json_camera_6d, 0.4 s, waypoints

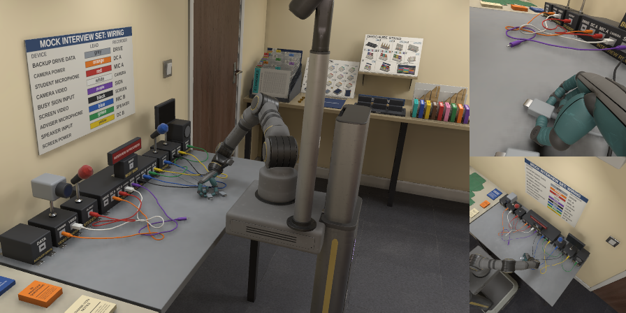R -104 167 1797, 17 97 -17, -93 10 -36, 8, tips 15 24 91, 15 52 92, 6 37 56. Base. Camera 806, 4 -93 -36
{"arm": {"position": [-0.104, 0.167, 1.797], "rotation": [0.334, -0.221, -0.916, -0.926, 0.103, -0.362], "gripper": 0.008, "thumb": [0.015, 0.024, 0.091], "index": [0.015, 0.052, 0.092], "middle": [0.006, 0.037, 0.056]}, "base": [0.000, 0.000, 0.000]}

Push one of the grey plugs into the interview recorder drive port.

{"arm": {"position": [-0.142, 0.120, 1.754], "rotation": [0.050, -0.202, -0.978, -0.998, -0.033, -0.044], "gripper": 0.000, "thumb": [0.015, 0.030, 0.088], "index": [0.016, 0.045, 0.088], "middle": [0.006, 0.037, 0.053]}, "base": [0.000, 0.000, 0.000]}
